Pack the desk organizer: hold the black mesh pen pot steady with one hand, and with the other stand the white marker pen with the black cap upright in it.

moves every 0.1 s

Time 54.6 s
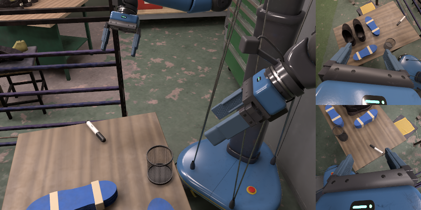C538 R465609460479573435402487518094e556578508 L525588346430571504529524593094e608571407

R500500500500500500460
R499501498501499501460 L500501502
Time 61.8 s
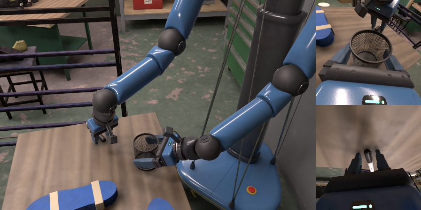C538 R446681429478594527422500437042e512605470 L485670403414541531534500594094e599613421

R501500500500500500470 L501500500500500500483
hold
L500500500
hold
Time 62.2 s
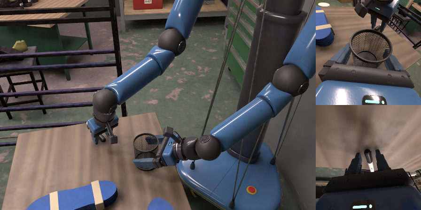C538 R446681429478594527422500437042e512605470 L485670403414541531534500594094e599613421

hold
hold
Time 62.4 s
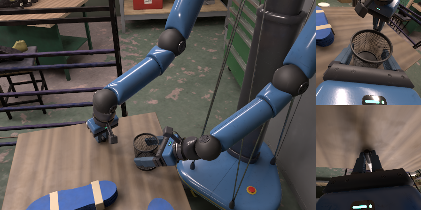C538 R446681429478594527422500437019e512605470 L485671403414541531534500594082e599613421

hold
L500500500501500500492
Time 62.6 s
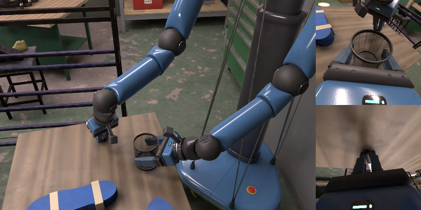C538 R446681429478594527422500437019e512605470 L485671403414541531534500594082e599613421

hold
R500500500500500500490 L500500500500500500500
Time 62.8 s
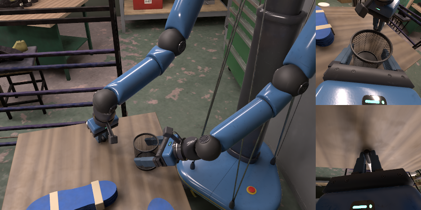C538 R446681429478594527422500437019e512605470 L485670403414541531534500594082e599613421

hold
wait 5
R500491500
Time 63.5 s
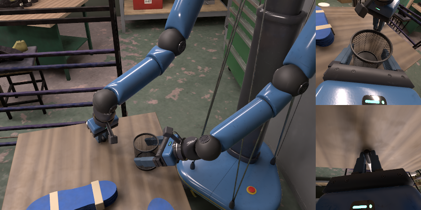C538 R446681429478594527422500437019e512605470 L485670403414541531534500594082e599613421

R501481500499500499500
R504472498497501498500
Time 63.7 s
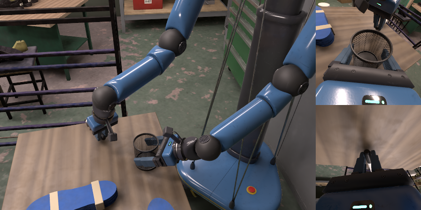C538 R447676429479594526422499437019e513606471 L485670403414541531534500594082e599613421

R506467496495501496500
R508468495491501493500
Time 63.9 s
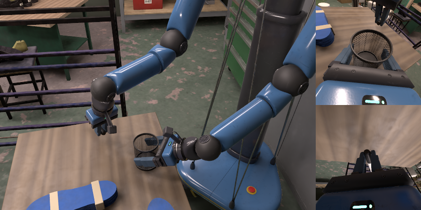C538 R448669428481596522422499438019e514607473 L485670403414541531534500594082e599613421

R510472493488501491500
R511475492486501490500
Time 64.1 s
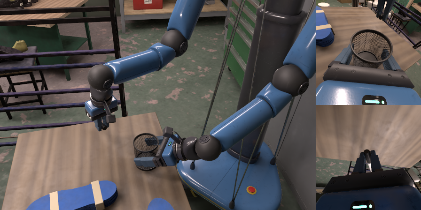C538 R450664427486598515421498439019e514608475 L485670403414541531534500594082e599613421

R511477492486501489500
R512478491486501489500
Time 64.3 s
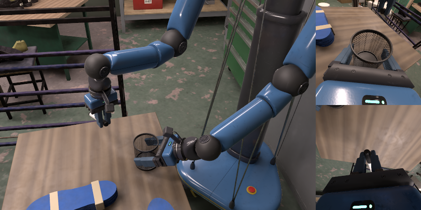C538 R452659425494600505421498439019e514609477 L485670403414541531534500594082e599613421

R513478490486501490500
R514479491486502490500
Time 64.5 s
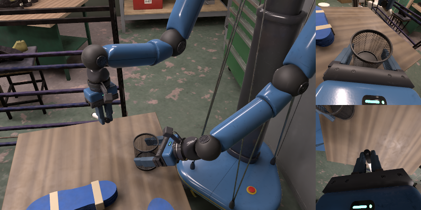C538 R456653422504600491420497440019e513609479 L485670403414541531534500594082e599613421

R515480490486502490500
R516480489486501490500
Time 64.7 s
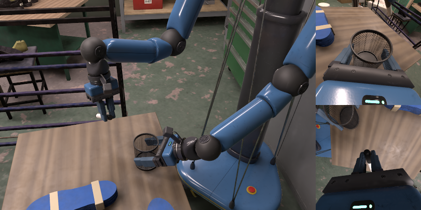C538 R459648420511597480419497442019e513610481 L485670403414541531534500594082e599613421

R516480489486501490500
R516481490485501490500
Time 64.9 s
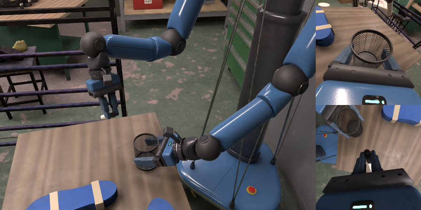C538 R463643418518594470418497443019e513610482 L485670403414541531534500594082e599613421

R517482489485501490500
R517483489486501489500
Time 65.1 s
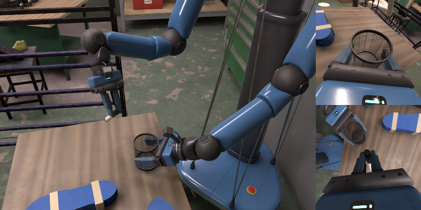C538 R466639415525588459417497444019e514611484 L485670403414541531534500594082e599613421

R517484489486501489500
R517484489485501490500
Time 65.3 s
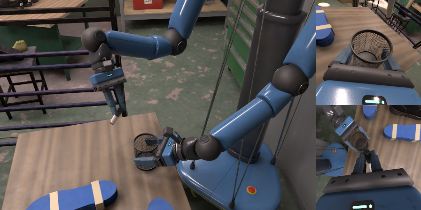C538 R470636413531580449417498445019e515612486 L485670403414541531534500594082e599613421

R517485489485501490500
R517486489486501490500
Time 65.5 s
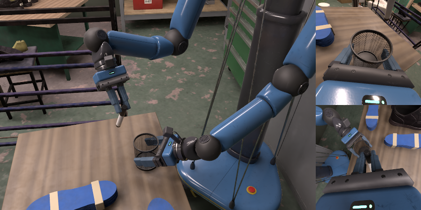C538 R474632410537571440416498446019e517613488 L485670403414541531534500594082e599613421

R517487490486501490500
R517488490486501490500
